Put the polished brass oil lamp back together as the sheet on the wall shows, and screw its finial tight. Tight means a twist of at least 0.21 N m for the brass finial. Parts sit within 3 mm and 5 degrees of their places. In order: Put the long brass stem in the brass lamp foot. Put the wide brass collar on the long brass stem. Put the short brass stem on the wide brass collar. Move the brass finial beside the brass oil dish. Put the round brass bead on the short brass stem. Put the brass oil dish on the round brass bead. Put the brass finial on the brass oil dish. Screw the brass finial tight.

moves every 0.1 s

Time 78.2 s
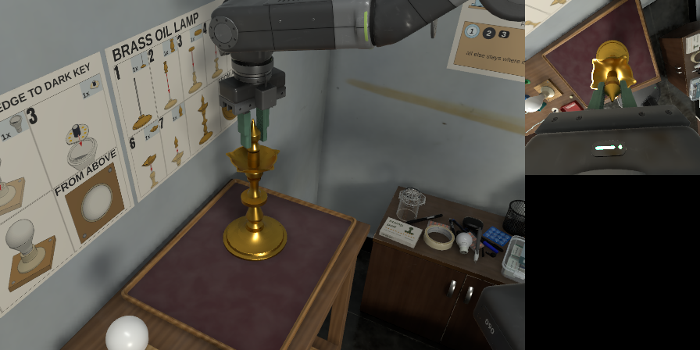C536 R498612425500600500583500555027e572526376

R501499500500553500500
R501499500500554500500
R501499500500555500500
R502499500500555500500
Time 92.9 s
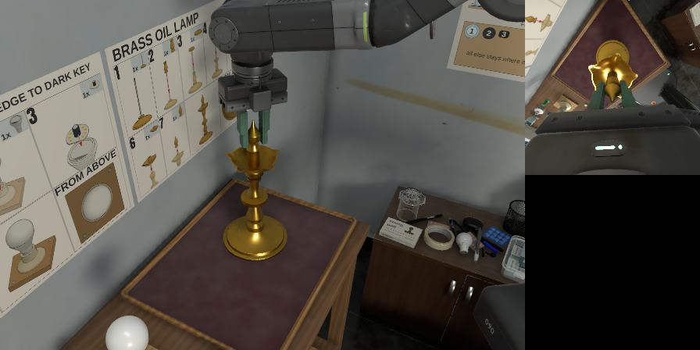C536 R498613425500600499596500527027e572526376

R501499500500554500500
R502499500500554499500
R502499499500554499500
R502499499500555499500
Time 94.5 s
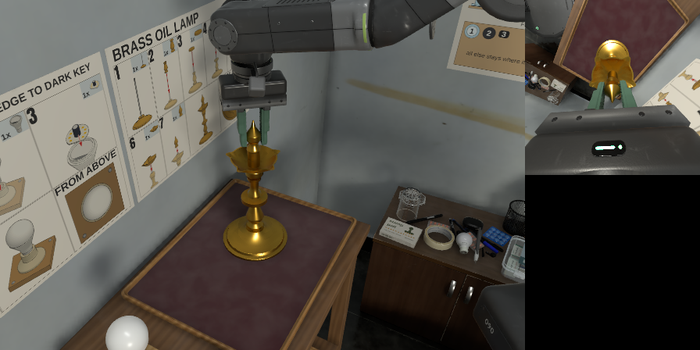C536 R498613426500600501400500491027e572526376

R502499498500554500500
R502499498500554500500
R502499498500554500500
R501499498500555500500
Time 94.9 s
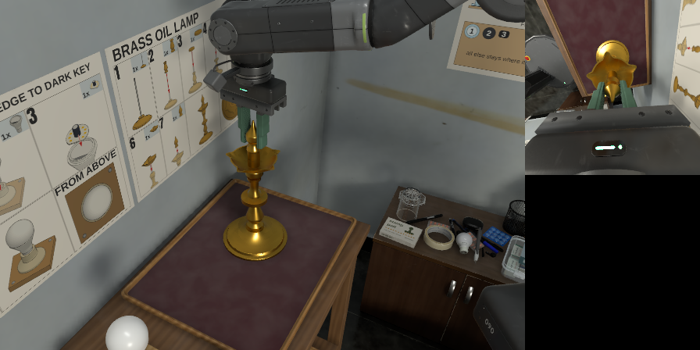C536 R498613426500600500419500559027e572526376

R501499498500555500500
R501499498500554500500
R501499498500554500500
R501499498500551500514
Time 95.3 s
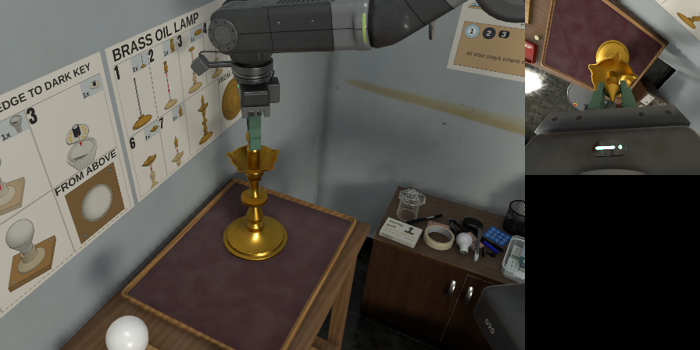C536 R498613425501600500490500599027e572526376

R501499499500531500509
R501499499500510500500
hold
hold
hold
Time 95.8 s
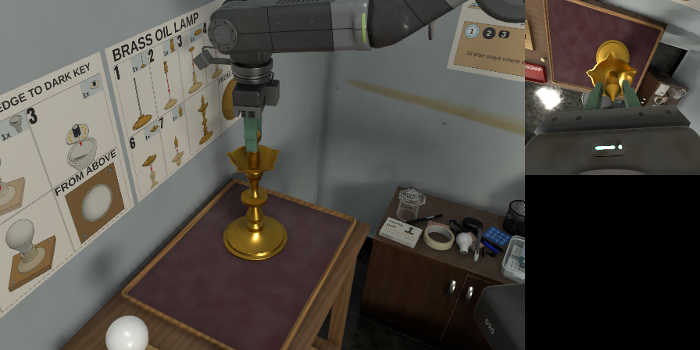C536 R498613425501600500517500598036e572526376

hold
hold
R501499499500477500500
R501499499500454501500
R501499499500447501500
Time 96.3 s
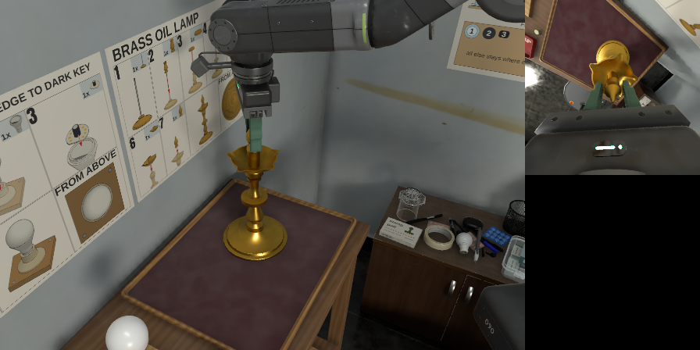C536 R498613425500600500473500596036e572526376

R501499499500446500500
R501499499500446500500
R501499499500446500500
R501499499500446500500
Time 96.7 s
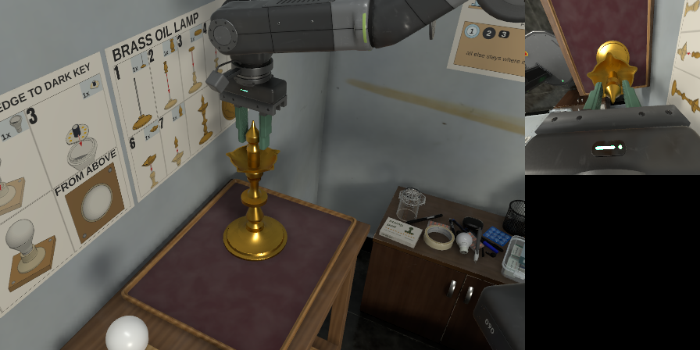C536 R498613425500600500411500546036e572526376

R501499499500446500500
R501499499500446500500
R501499500500445500500
R501499499500445500500
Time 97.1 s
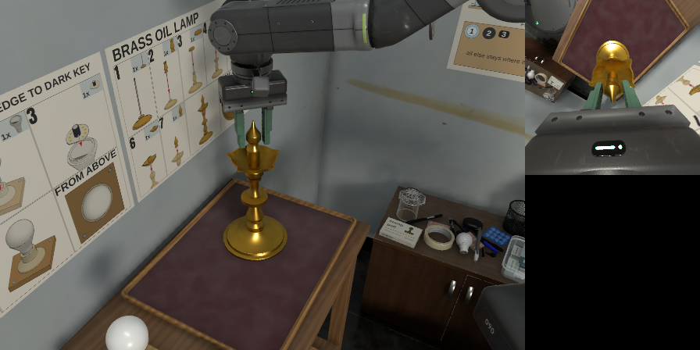C536 R498613425500600500406500465036e572526376

R501499499500446500500
R501499499500446501500
R501499499500446500500
R502499499500446500500
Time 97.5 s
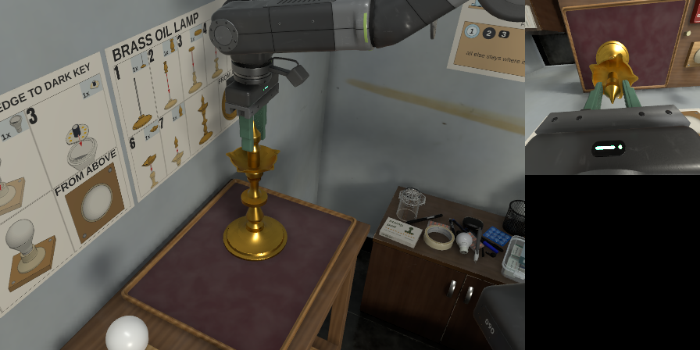C536 R498613425500600500453500412036e572526376

R501500499500446500500
R501499500500446500500
R501499499500445500500
R501499499500445500500
